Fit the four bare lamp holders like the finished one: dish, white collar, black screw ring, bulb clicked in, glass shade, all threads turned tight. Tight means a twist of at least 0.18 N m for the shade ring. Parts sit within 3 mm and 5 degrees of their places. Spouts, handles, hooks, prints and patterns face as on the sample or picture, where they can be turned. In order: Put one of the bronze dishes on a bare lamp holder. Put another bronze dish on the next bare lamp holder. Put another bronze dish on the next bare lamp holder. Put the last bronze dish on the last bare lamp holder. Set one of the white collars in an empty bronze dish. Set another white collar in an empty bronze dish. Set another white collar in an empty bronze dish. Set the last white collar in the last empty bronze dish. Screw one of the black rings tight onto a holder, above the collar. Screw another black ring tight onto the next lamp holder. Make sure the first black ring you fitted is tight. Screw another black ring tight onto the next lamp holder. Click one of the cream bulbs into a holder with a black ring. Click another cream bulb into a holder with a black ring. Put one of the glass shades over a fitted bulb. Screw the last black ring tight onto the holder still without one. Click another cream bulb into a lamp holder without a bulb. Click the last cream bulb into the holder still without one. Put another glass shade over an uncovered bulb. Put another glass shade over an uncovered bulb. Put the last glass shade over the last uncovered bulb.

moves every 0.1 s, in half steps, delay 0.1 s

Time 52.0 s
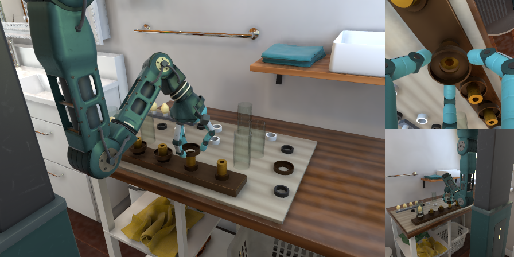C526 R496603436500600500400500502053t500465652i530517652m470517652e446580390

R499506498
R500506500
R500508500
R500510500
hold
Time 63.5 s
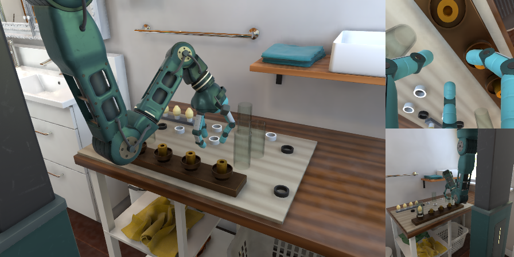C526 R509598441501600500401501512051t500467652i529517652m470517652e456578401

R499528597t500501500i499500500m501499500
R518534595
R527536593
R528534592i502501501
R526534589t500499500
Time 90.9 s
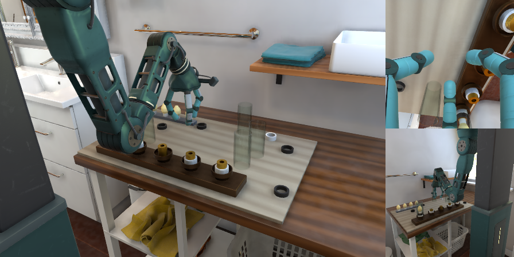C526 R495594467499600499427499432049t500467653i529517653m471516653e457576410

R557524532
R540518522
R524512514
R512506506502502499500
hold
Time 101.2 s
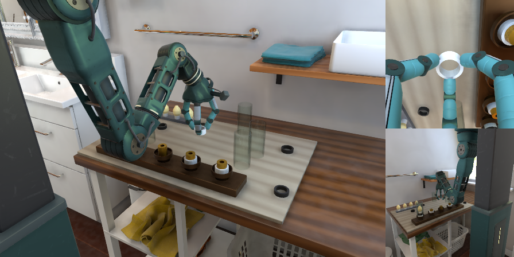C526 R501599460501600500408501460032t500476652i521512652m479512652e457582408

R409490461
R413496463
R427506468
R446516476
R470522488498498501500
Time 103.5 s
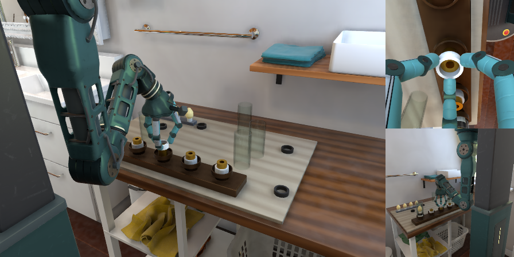C526 R474605449500600500408500461032t500476652i521512652m479512652e446585389

R500514500
R500520500
R500520500
R500516500
R500512500t500506498i492495496m508495497
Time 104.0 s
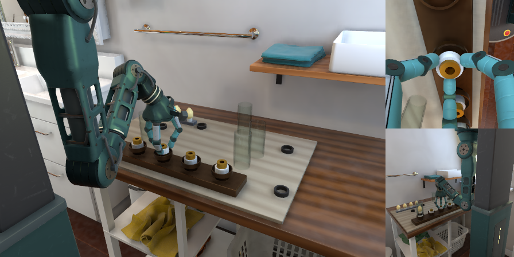C526 R474609449500600500408500461032t500476652i521512652m479512652e445585387

Rt500502499i497498499m503498499
R500502500t500499500i501500500m499500500
R500502500t500499500i501501500m499501500
R500502500t500498500i502501500m499501500
Rt500497500i502501500m498501500
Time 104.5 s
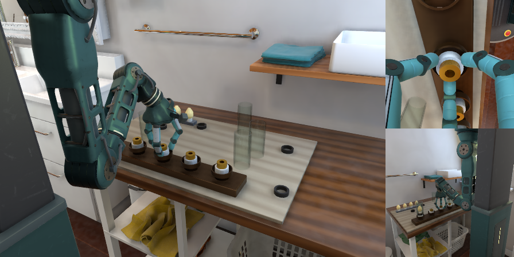C526 R474610449500600500408500461035t500475652i522513653m478513653e445584386

Rt500493500i505503500m495503500
Rt500492501i507504500m493504500
Ri507504500m493504500
Rt500498501i507504501m493504501
R500498500i506504501m493504501
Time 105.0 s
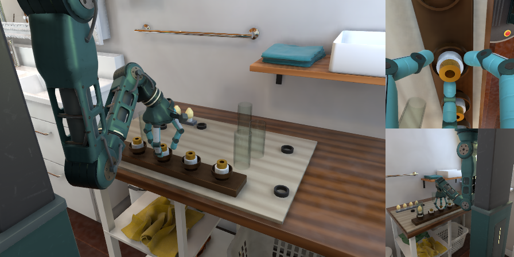C526 R474610449500600500408500461048t500466653i528516652m473516652e445584386

R500484500t500501500i501500501m498501501
R504466502t500500499
R519448508500502500500i498499500m502499500
R538442513500504500500t500499500
R567450521500508500500
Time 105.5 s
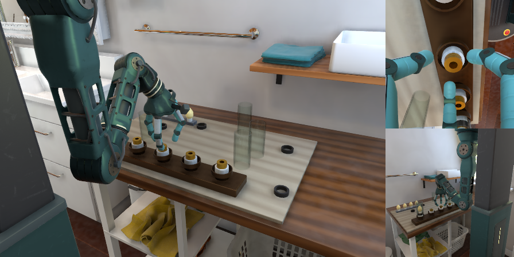C526 R477602450500600500407500462052t500467652i530517653m470517653e446585391

R589464527500510500500
R600474524500512500500
R606480519499512498500
R605482515499512498500
R604482513500514500500
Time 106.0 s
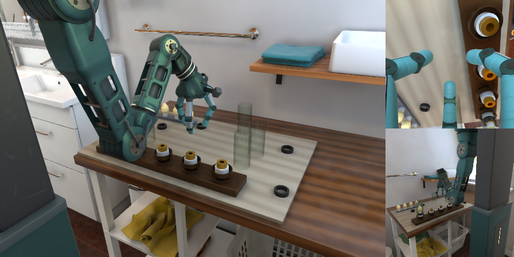C526 R502594456500600500404500471052t500466653i530517653m470517653e457582409

R604482510502514499500
R606482509500512497500
R606482509500510497500
R605484512500510497500
R604486513
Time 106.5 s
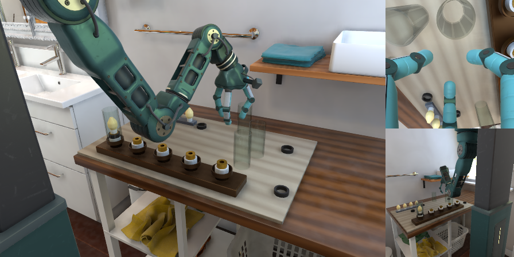C526 R530589458500600500402500482052t500466653i530517653m470517653e474574419

R605490515502504499500
R605500515502500499500
R602514517502494499500
R597534518500486497500
R589552517500480497500
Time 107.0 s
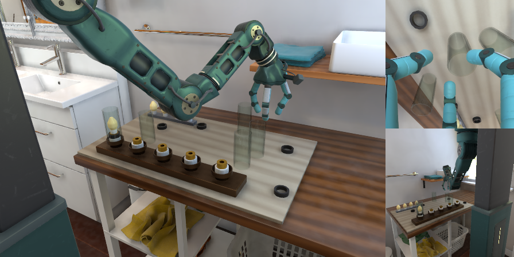C526 R558590462499600500402499482052t500466653i530517653m470517653e492562424

R574570514502476499500
R558582513502476499500
R539584511500480497500
R522574506500486497500
R509556505
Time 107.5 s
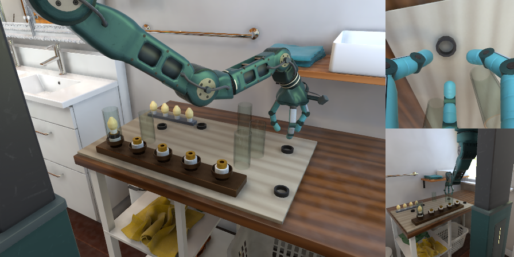C526 R574609465499600499407499463052t500466653i530517653m470517653e502553424

R502538503
R500518503
R498506501
hold
hold
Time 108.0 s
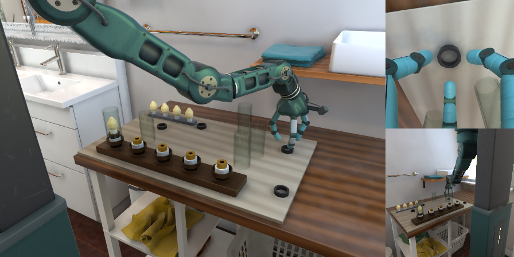C526 R575615466500600500408500462052t500466653i530517653m470517653e503552425

R498514501
R498526501t500503500i497498500m503498500
R500532500t500503499i497498499m503498499
R501530502t500507498i492495497m508495497
R500524500t500504500i496498500m504498500
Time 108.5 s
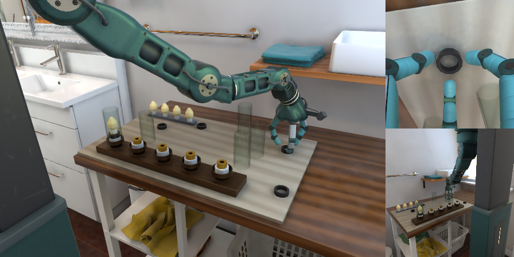C526 R575621466500600500408500462046t500469652i527516652m473516652e503551425

R500514500t500503501i497498501
Rt500503501i498499501m502499501
Rt500504500i496498500m503498500
Rt500505500i496498500m504498500
Rt500503499i496498499m504498499
Rt500508497i490494496m510494496
R498498501t500513494i484491492m516491492
R500494500t500513494i484491491m516491492
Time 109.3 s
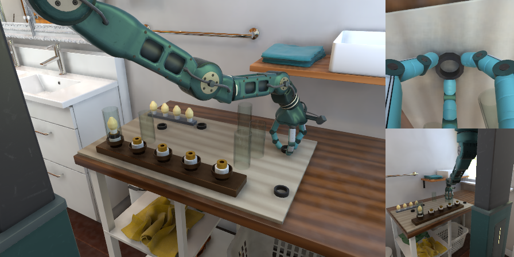C526 R575623466500600500408500462035t500474653i522513653m477513653e504550426

R500482500502498499500i484491492
R497466500
R492442503500500500500
R485418509
R470408513
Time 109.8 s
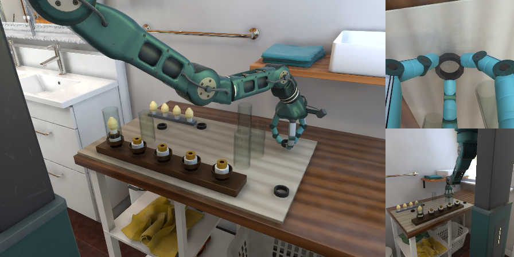C526 R575618466501600500408501461033t500475652i521512652m478513652e502553424

R455408514
R441414515
R428424515
R413444509498498501500
R402462505500494503500
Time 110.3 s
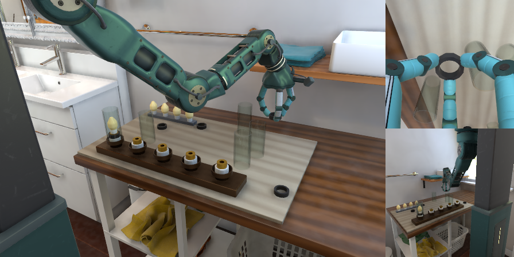C526 R562593470501600500408501461033t500475652i521512652m478513652e495559426

R396484500500490503500
R394498494498488501500
R393508489498488501500
R393514489500488503500
R395518488500488503500
